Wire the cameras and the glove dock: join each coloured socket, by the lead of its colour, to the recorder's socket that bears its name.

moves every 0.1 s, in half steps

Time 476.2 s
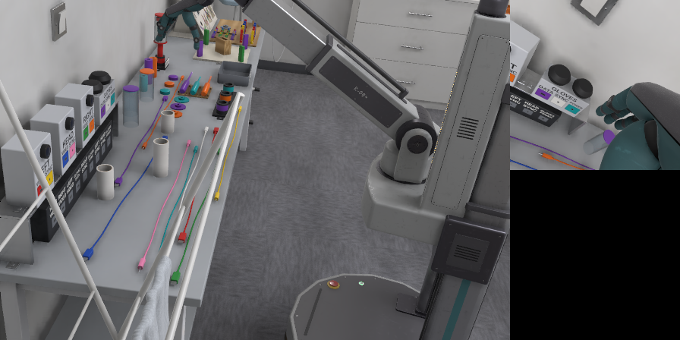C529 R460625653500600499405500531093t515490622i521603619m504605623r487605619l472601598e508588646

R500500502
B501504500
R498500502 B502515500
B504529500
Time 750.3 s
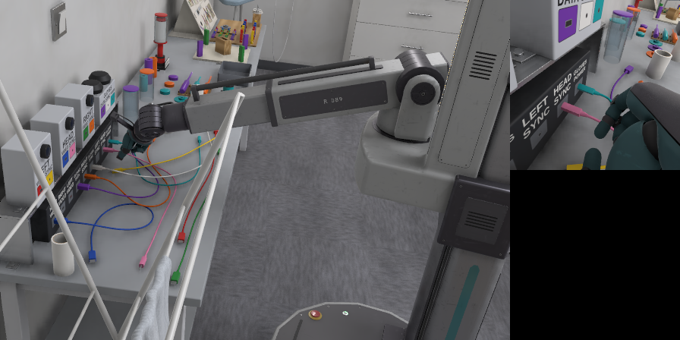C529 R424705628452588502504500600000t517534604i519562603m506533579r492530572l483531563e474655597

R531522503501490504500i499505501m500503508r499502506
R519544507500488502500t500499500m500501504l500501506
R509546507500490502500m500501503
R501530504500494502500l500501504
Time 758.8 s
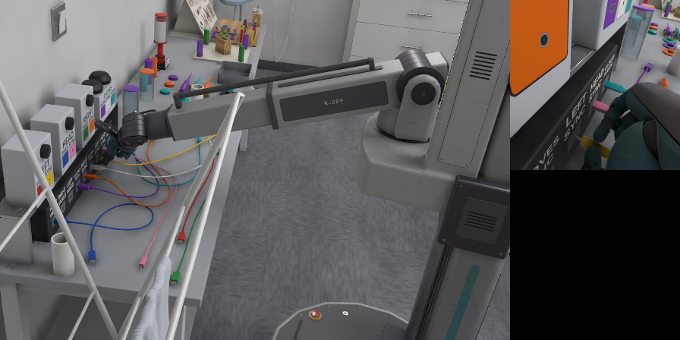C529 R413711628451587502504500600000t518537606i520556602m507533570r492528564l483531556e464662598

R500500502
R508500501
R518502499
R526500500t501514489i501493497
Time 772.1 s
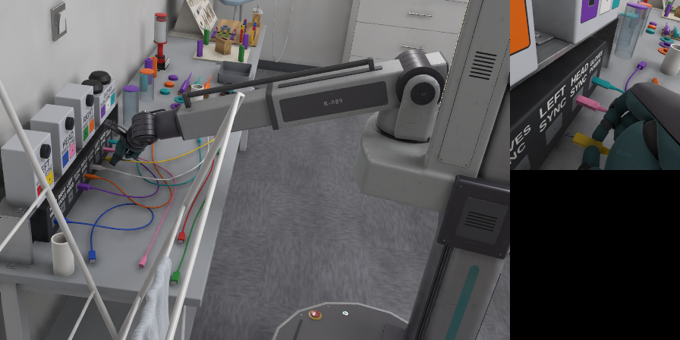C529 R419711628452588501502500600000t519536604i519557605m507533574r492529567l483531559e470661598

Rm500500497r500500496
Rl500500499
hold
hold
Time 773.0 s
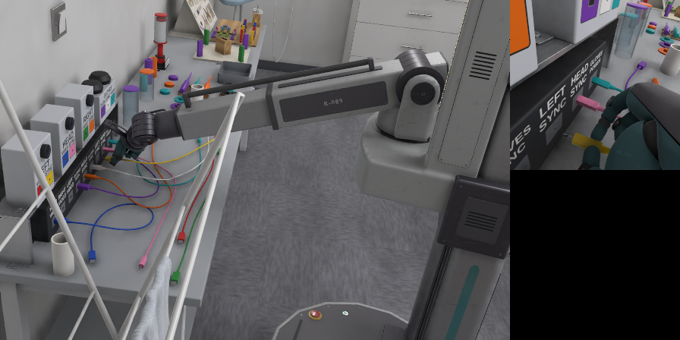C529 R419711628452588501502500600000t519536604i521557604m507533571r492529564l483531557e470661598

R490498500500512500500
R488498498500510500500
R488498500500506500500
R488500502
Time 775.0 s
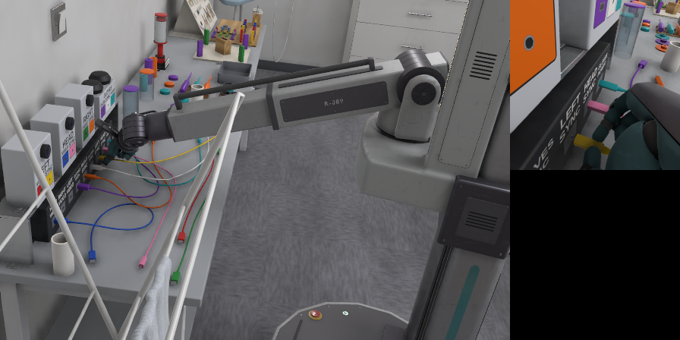C529 R414711628449586504509500600000t518536605i519556604m507533570r492529564l483531557e464662597

Rt503519487i505481484
R490502502500500500500t504522485i506479482
R484502503t504522484i506479481
R480502501
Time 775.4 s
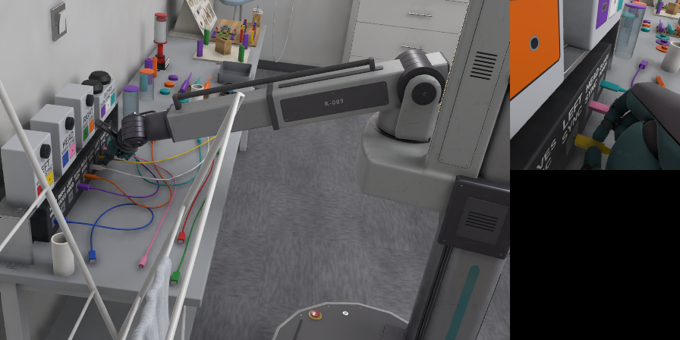C529 R413711628449586504509500600000t517536604i519556604m507533570r492529564l483531557e463662597

R478502502i506478481
Rt504522483
hold
hold
hold
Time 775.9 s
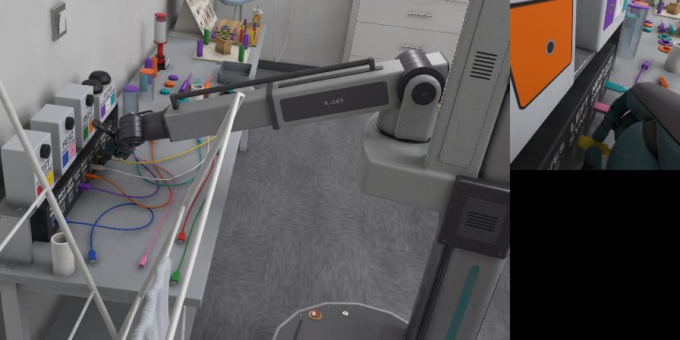C529 R412711628449586504509500600000t518537604i519556604m507533570r492529564l483531557e462662597

R488502502
R484502503
R482502501
R482502501
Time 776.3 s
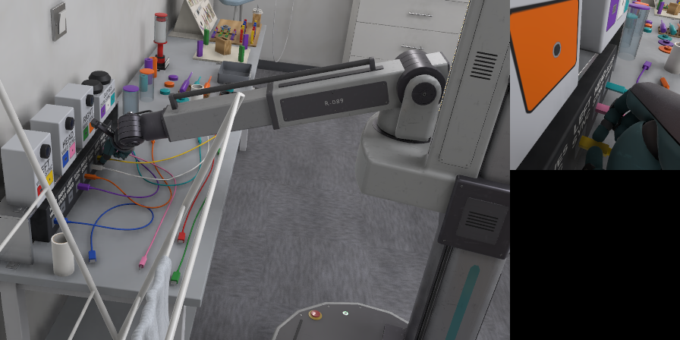C529 R411711629449586504509500600000t516537604i519557604m507533570r492529564l483531557e461662597

hold
hold
R490502502t502512492i503487491
R496502503t501500500i500500499r500500501
R500502502t500499500i500501500r500500501
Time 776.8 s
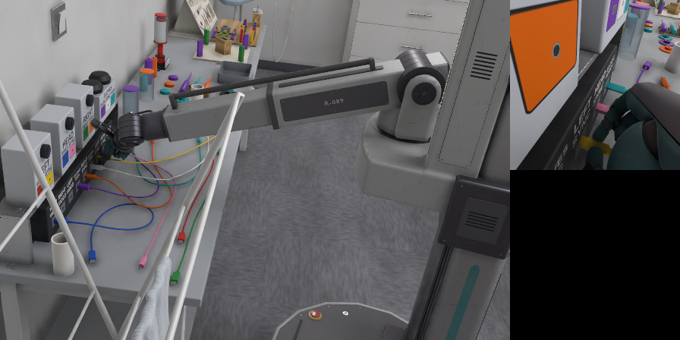C529 R411711629448586504509500600000t516537604i519557604m507533570r492529564l483531557e461662597

R502502502r500500499
Rt500498500i500501501r500500499
hold
Rt500494500i499505501m500500501r500500501l500500501
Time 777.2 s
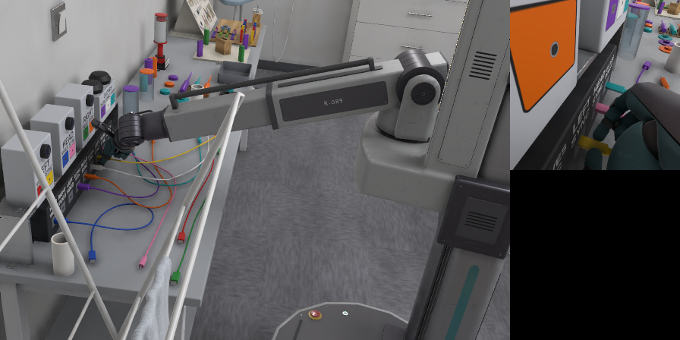C529 R411711629449586504509500600000t516535604i519559605m507533570r493529565l483531557e461662597

Rt500490500i498510501m500501508r499501506l500500502
Rt501491501i498511500m500502509r499501507l499500509
Rt501497500i499505500m499502511r499500504l500500506
R508490501r500501503l500500507
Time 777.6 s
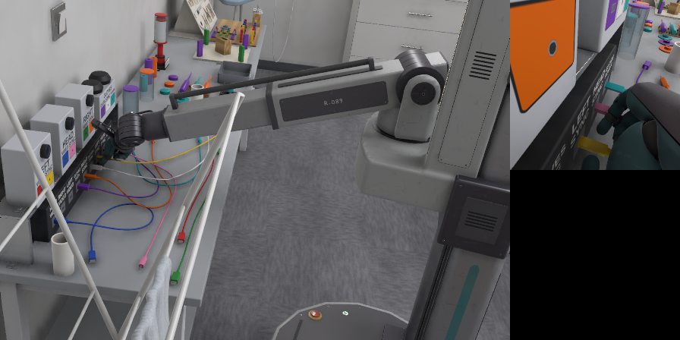C529 R411711629449586504509500600009t517528604i517569606m507534581r492530572l482531563e461662597

R518474499i500498500m500501503r500501503l500500505
R530458499m500501503r500501503
R537452504500502500500m500501503r499501503l500501504
R548458518500512500500t500501500m500501503r500500502
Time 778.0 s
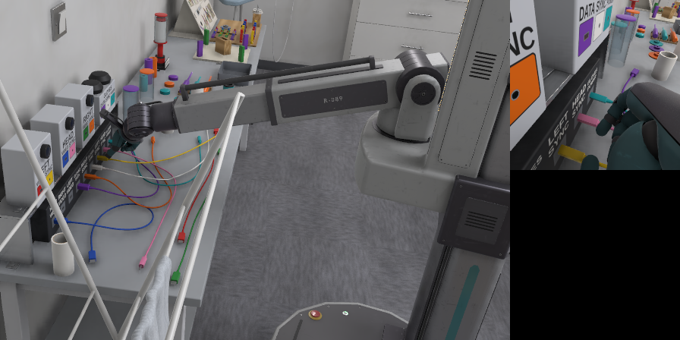C529 R418702629449586505510500599009t517527604i517568606m507535584r491531576l482531568e467655597

R559470537500524500500m500501503r500500502l500501502
R565482550500532500500l500501502
R566490558500536500500r500500501l500501502
R565494560500538498500
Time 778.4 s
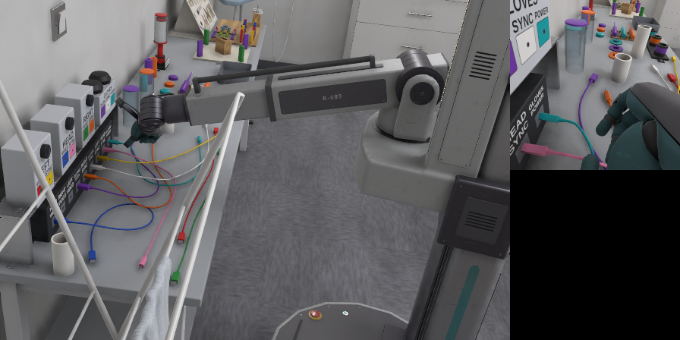C529 R430699638451586515530501595009t517528604i517568606m507536587r492531578l482532570e474651601

R565494560500538498500
R565496560500538498500
R565496560500538500500
R565496562500538500500
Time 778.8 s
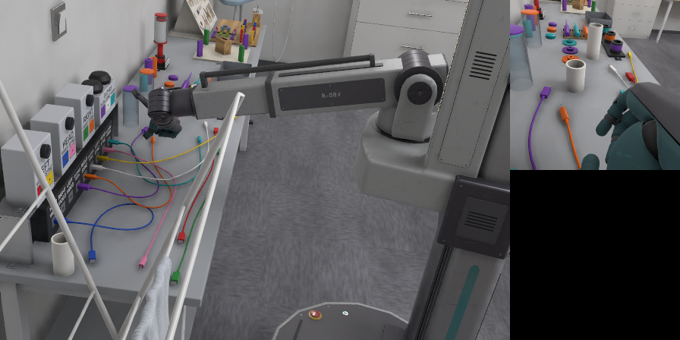C529 R445698651457586527554501584009t517528604i517568606m507536587r492531578l482532570e478650609

R565496562500538498500
R565496562500538498500
R565494560500538498500
R565494560500540498500
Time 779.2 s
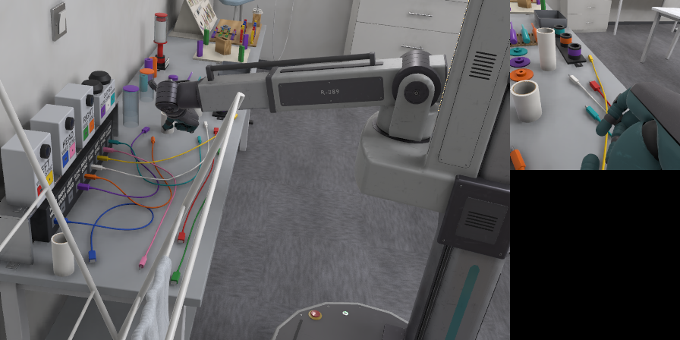C529 R461696665468586538577501563009t517528604i517568606m507536587r492531578l482532570e481649619

R563496562500540498500
R563496562502538498500
R563496560502538498500
R563496560500538500500
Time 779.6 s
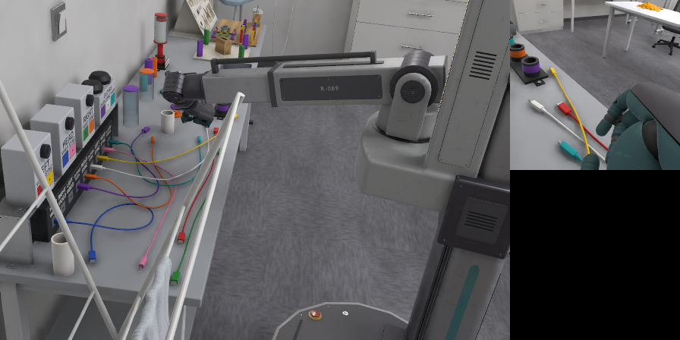C529 R475695678480586546592500539009t517528604i517568606m507536587r492531578l482532570e484648631

R563498562500538500500
R561510563500534498500
R555526564500530498500
R540548558500522498500
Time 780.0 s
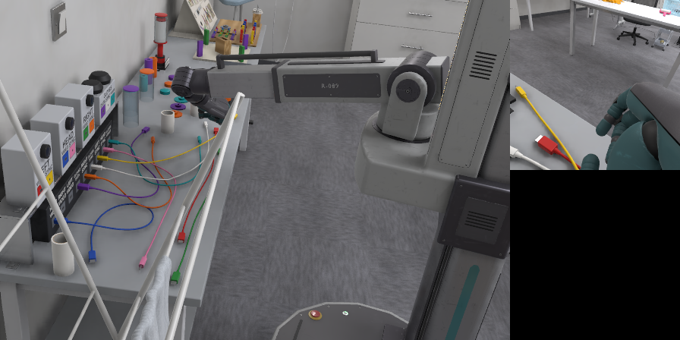C529 R489699692492587549599500516009t517528604i517568606m507536587r492531578l482532570e487650647

R522566547500514498500
R508568535
R502560526
R500538514
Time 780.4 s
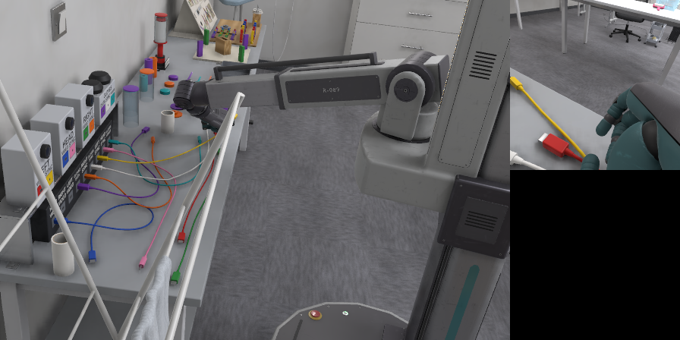C529 R491712699494587549599500512009t517528604i517568606m507536587r492531578l482532570e487662655

R499516506
hold
hold
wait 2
R498500514494500503500
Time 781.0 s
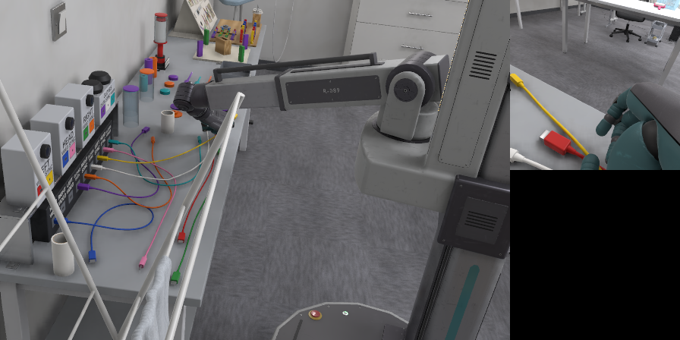C529 R491713699494587549599500512009t517528604i517568606m507536587r492531578l482532570e487663656

R499500533487500506500
R498498551477502508500
R498498559471502509500
R499500565469502511500
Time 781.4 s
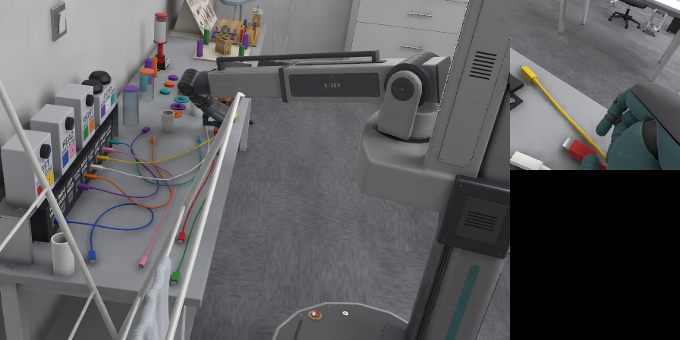C529 R490713709489594533599508510009t517528604i517568606m507536587r492531578l482532570e488659670

R499500565471502511500
R499504553477502508500
R498508539483500505500
R499516520490500504500
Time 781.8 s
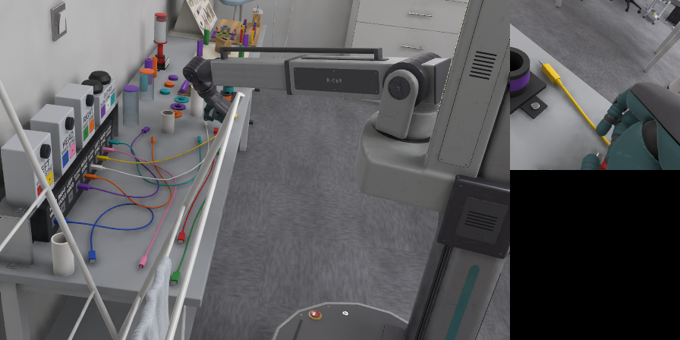C529 R490714719484597518599515508009t517528604i517568606m507536587r492531578l482532570e489656688

R499522506
R504522499
R512516498
R522510496
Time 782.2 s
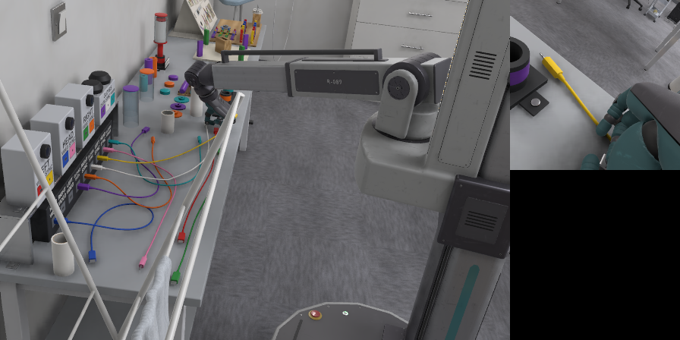C529 R491718719483597518598516508009t517528604i517568606m507536587r492531578l482532570e490659689

R525502494
R523494494
R517486495
R505480491504500497500
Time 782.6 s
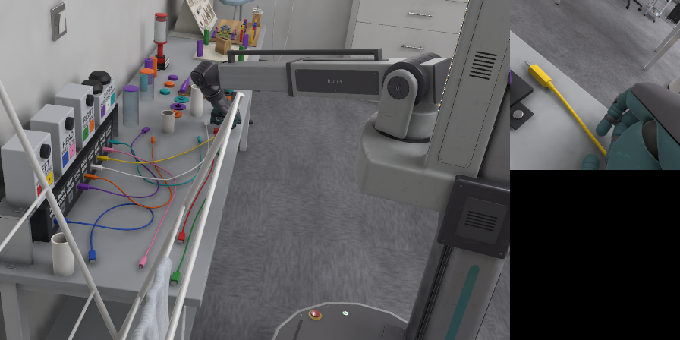C529 R496717718483597518599515508009t517528604i517568606m507536587r492531578l482532570e495658687

R493478483510500496500
R486484464519502493500
R481490448527502489500
R480496439533502488500
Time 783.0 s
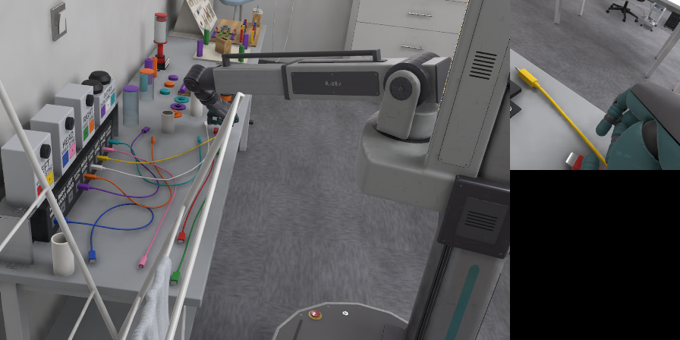C529 R493713710489594533599508509009t517528604i517568606m507536587r492531578l482532570e491658676

R480498439533502488500
R484498450527502489500
R488500465519502493500
R493500483510502496500
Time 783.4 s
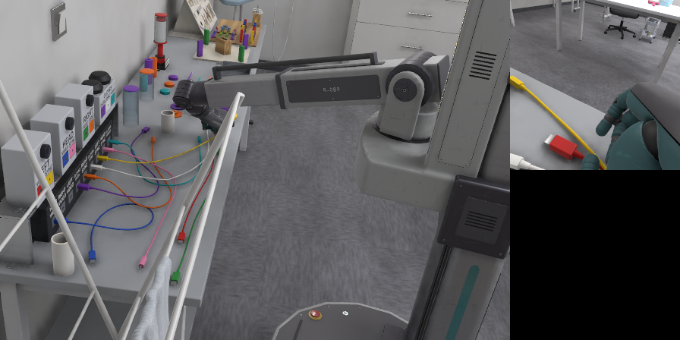C529 R491713701495587549600501508009t517528604i517568606m507536587r492531578l482532570e486663659

hold
R500500502
hold
Rt500501500i500498500
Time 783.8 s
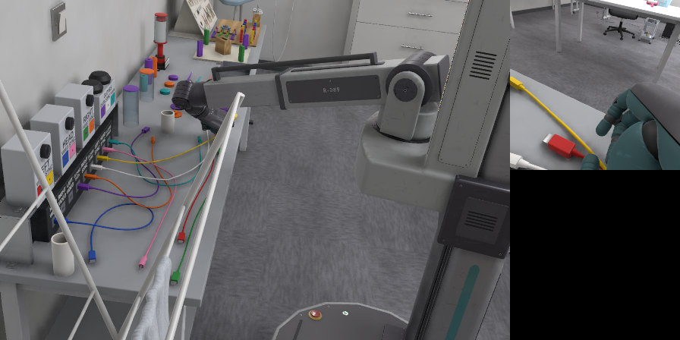C529 R490713701496587550600500508009t517528604i517568606m507536587r492531578l482532570e486663659

R498502512492500499500t501502499i501497499r500500499
R498504525484500499500t500501500i500499500
R498508537473500498500
R497510545467500497500
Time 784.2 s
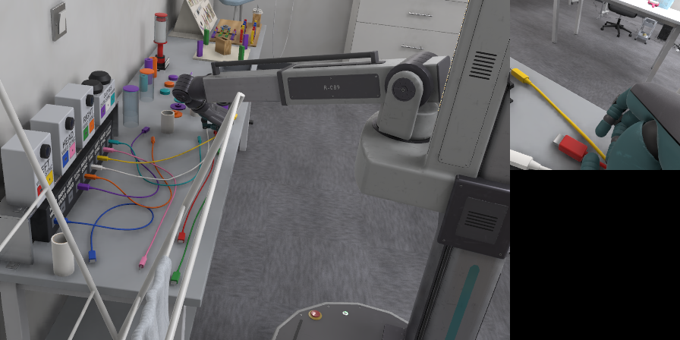C529 R490714706497593537600500508007t517530604i518566606m507536587r492531578l482532570e485662667

R497510545469500497500
R497510541473500496500
R498516525484500499500
R500522510492500499500
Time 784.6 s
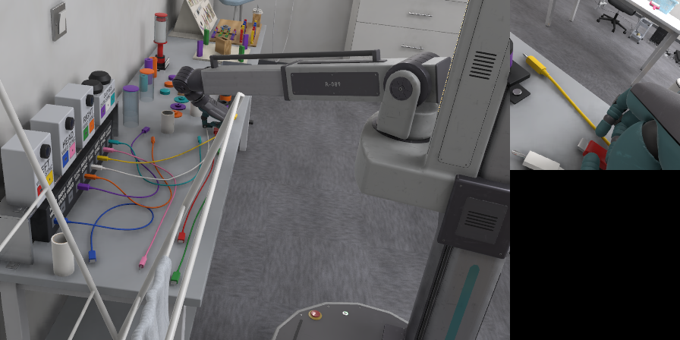C529 R490717712498598521600500507007t517529604i518566606m507536587r492531578l482532570e483662681

R501518494
R500510486
R499506482
R499504482504500501500
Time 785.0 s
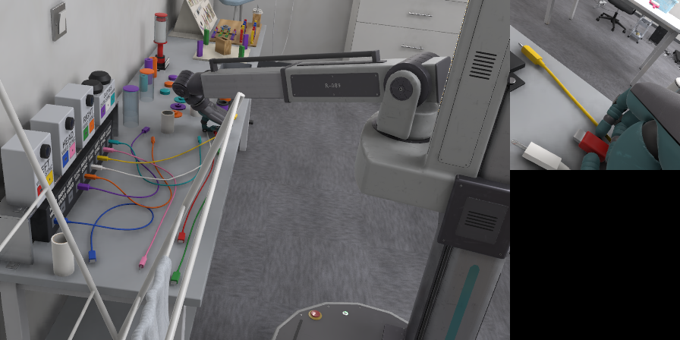C529 R490720710499598521600500507007t517529604i518566606m507536587r492531578l482532570e483664680

R498502488512500502500
R499504496522500500500
R500506498531500501500
R498506500533500503500t500500499
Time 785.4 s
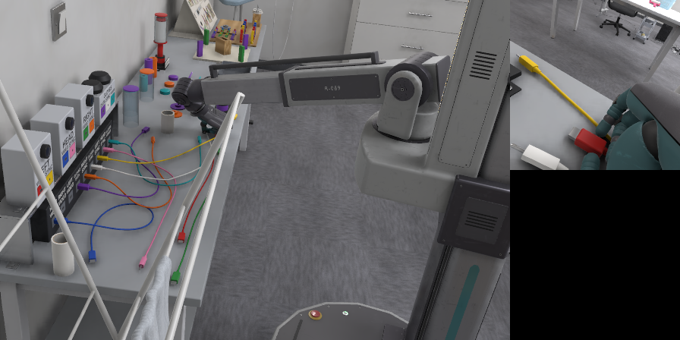C529 R490720709497593538600500507007t517529604i518566605m507536587r492531578l482532570e483667672

R498506500529498503500
R498508502523500502500
hold
R498506502
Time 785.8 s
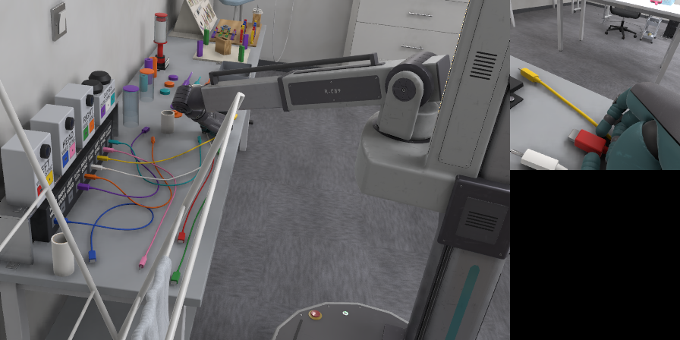C529 R490720709496587549600500507007t517529603i518566605m507536587r492531578l482532570e484670667

Rt500500501
hold
R498506502500500500500t500501501i500499500
R498504502t500505500i501496500
hold
Ri501496500
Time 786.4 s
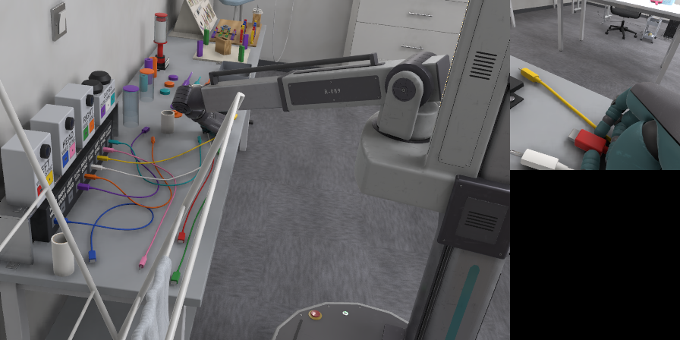C529 R490720709496587550600500508002t518532604i519563605m507536587r492531578l482532570e484670666

Ri500495499
Rt499499500i499499500
Rt500506497i501492496m500499498r500499498l501500499
Rt501515492i503485491m500498496r500499496l501499496
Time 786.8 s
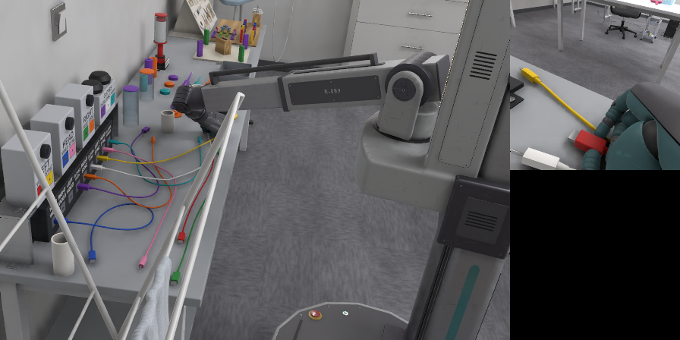C529 R490720709496587550600500508001t518533604i519561604m507536586r492531578l482532570e484670667

Rt502521488i504481486m500498496l502499496
Rt502521488i504482487m500498496r500499496l502499496
Rm500498496r500499496l502500496
Rm500498496r500499496l501499496
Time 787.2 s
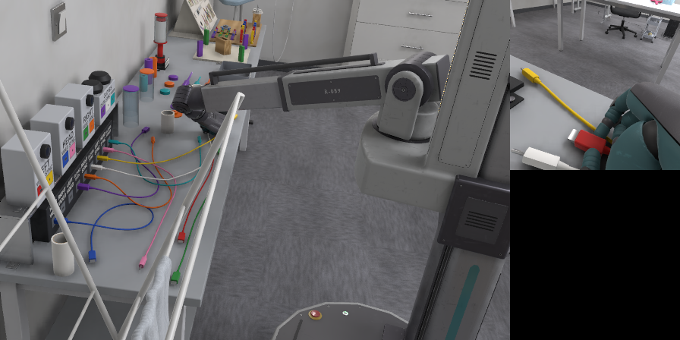C529 R490720709496587550600500508000t518534604i519558603m507533581r492530573l483531565e484670667

Rt502521487i504482488m500499496r500499496l501499496
Ri504482487m500499496r500499496l501499496
R500502502m500499496r500499496
R500494502t502521486m500499496r500499496
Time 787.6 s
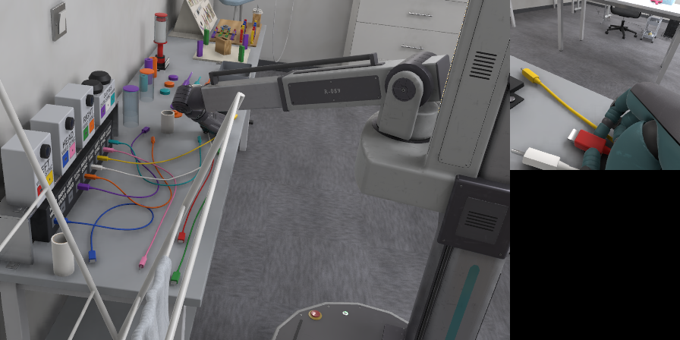C529 R490720709496587550600500508000t518534605i519559603m507532576r492529569l484530559e484670666

R500484502m500499496r500499496l500501499
R498478500
R498478500
R500486500m500501498r500500497l500501499
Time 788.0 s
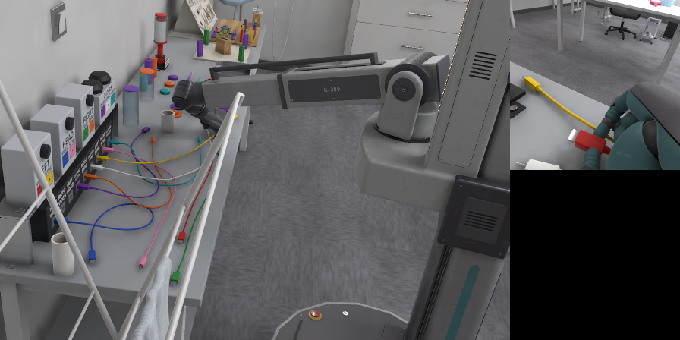C529 R490716709496587549600500507000t518535605i519559603m507531573r492528566l483531558e484666666

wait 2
Rm500501498r500501498
R498498500
R498482500
R496464499500498500500
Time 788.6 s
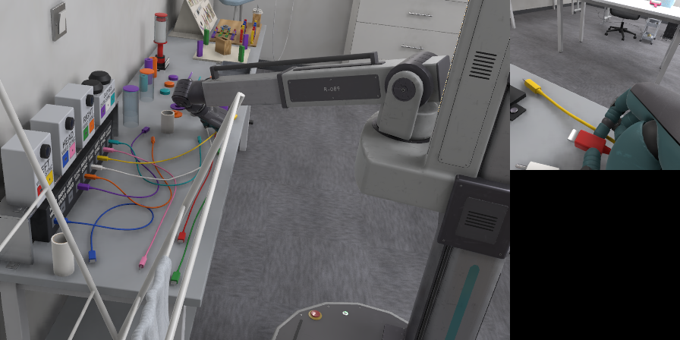C529 R490715709496587550600500507000t518535605i519559603m507533570r492529564l483531556e484664666

R480454491500490500500
R462454480500482500500
R440456467500472500500
R426458460498466502500
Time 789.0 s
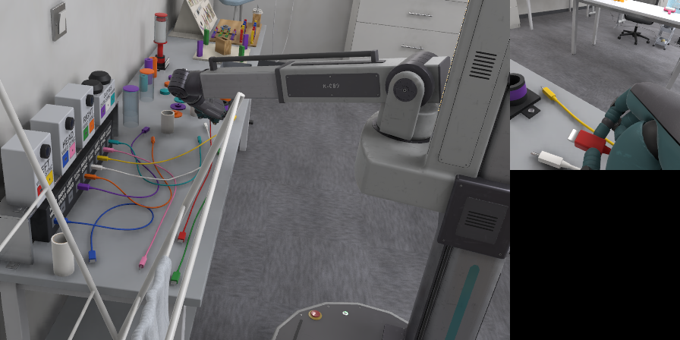C529 R482704705490587548598500520000t518535605i519559603m507533570r492529564l483531556e481656660

R420460457498462502500
R420460457498460502500
R420462448498462502500
R427464437498464502500
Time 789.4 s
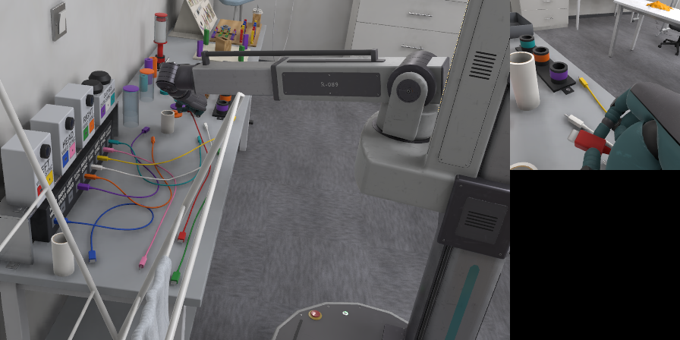C529 R467697697478587543590502543000t518535605i519559603m507533570r492529564l483531556e476648648

R436472421498468502500
R448478407498474502500
R465486398500480502500
R478494394500486502500
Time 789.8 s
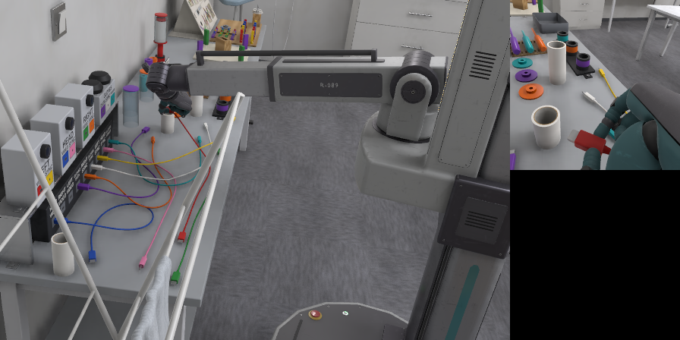C529 R453690675467587537578503563000t518535605i519559603m507533570r492529564l483531556e473643630

R486498393498490502500
R490500390498492500500
R492500390498494500500
R490500392498494500500
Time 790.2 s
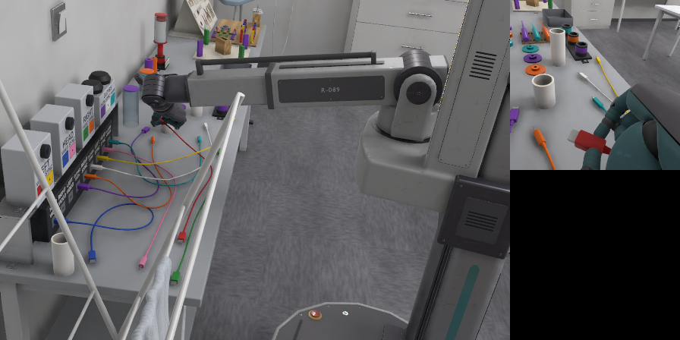C529 R450690655465587535574503567000t518535605i519559603m507533570r492529564l483531556e474643609

R490500392498492500500
R490502392498492500500
R492502392498494500500
R492500392498494500500
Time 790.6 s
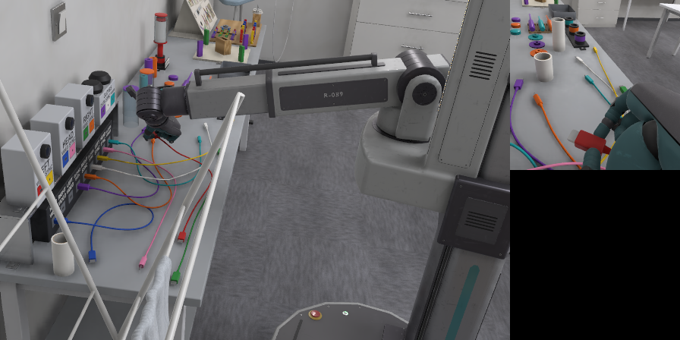C529 R448690628462587532570504571000t518535605i519559603m507533570r492529564l483531556e474643589

R490500390498492500500
R490500390498492500500
R488502392498492500500
R486502395498488500500
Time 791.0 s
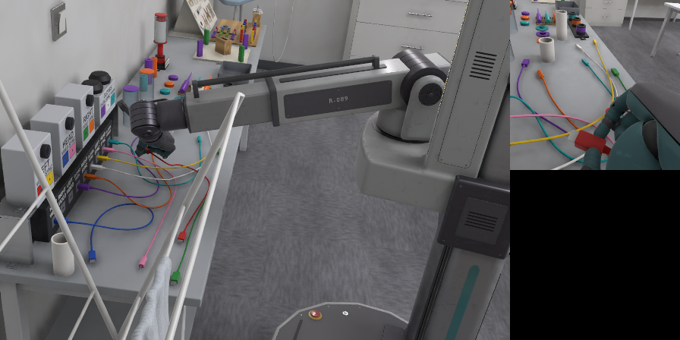C529 R446690604460587530566505575000t518535605i519559603m507533570r492529564l483531556e474643569

R478508404498478500500
R470514418498470500500
R466518441498464502500
R465518459498462502500
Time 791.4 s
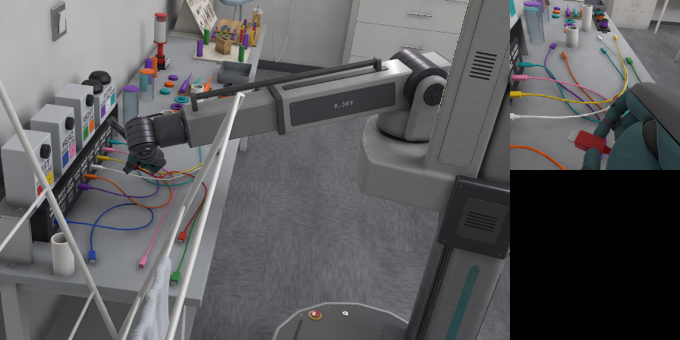C529 R440693585455587521550505587000t518535605i519559604m507533570r492529564l483531556e476645555

R464518467496460503500
R464520469496460503500
R462520468498460502500
R460522468498462502500
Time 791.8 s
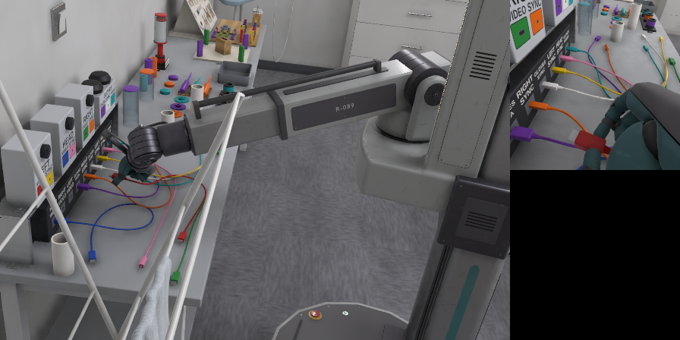C529 R432697577449586506523507597000t517535605i519559604m507533570r492529564l483531556e478648553

R453528475498468502500
R449536484498474500500
R446540495498484500500
R445542501
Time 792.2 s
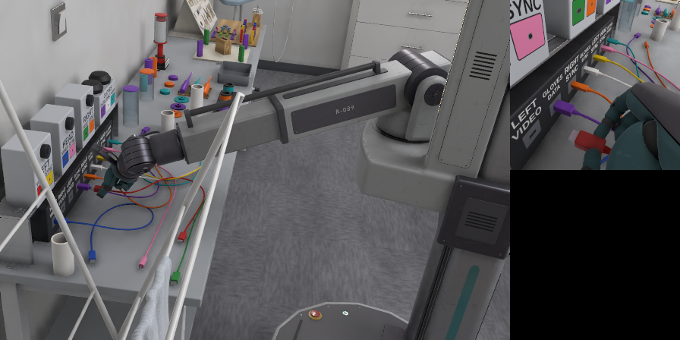C529 R421704573449586496504508600000t517535605i519559604m507533570r492529564l483531556e472654553

R450540506
R461534507
R477518506
hold
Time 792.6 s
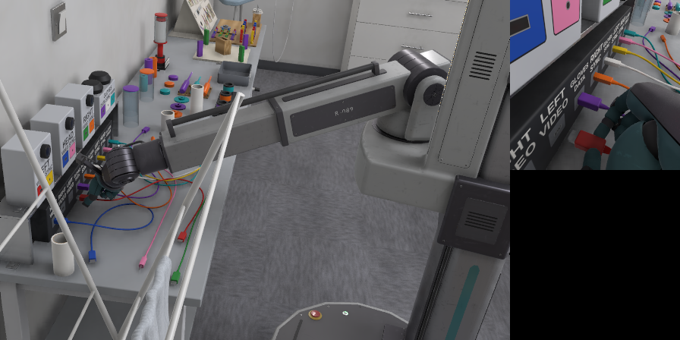C529 R413711573449586495504508600000t517535605i519559604m507533570r492529564l483531556e464661553

hold
hold
R492500501492498503500
R484500501489498506500
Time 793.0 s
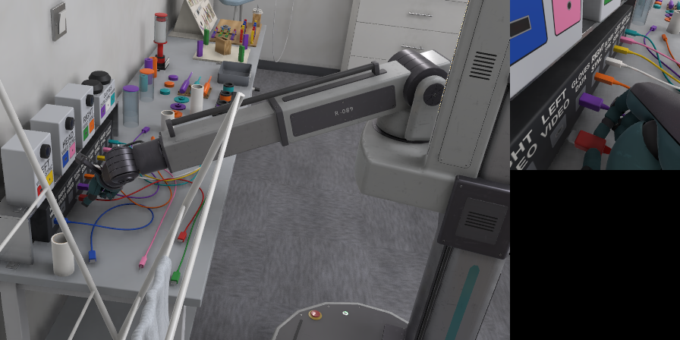C529 R412711573448585493503510599000t517535605i519559604m507533570r492529564l483531556e464660554

R484500503489500506500
R488500502493500505500
R488500502496500503500
R488500504
